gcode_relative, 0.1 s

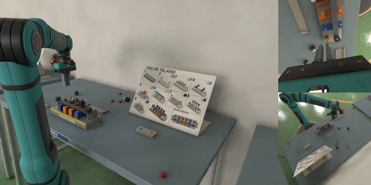R 433 225 159, 0 0 -100, -98 19 0, 10. Camera -385 -568 469, 88 37 -31, 40 -92 4

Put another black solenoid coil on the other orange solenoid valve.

G91 G1 X3.0 Y0.9 Z6.1 A-0.3 B0.4 C-1.5 S10.0
